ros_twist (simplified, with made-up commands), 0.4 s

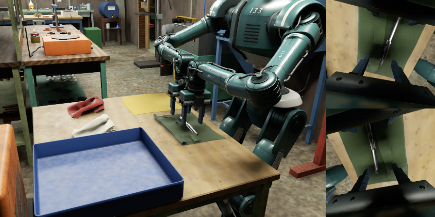R 346 -63 51, 5 -1 -100, 100 1 5, 64. L 350 46 51, 6 0 -100, -100 1 -6, 62. Base. Camera 873 958 518, -37 -85 -37, -92 40 2

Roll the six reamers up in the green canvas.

right_twist: {linear: {x: 0.008, y: 0.001, z: 0.005}, angular: {x: 0.00, y: -0.34, z: 0.00}}
right_gripper: {position: 0.096}
left_twist: {linear: {x: 0.008, y: 0.000, z: 0.006}, angular: {x: 0.00, y: -0.34, z: 0.00}}
left_gripper: {position: 0.096}
cmd_vel: {linear: {x: 0.000, y: 0.000}, angular: {z: 0.000}}
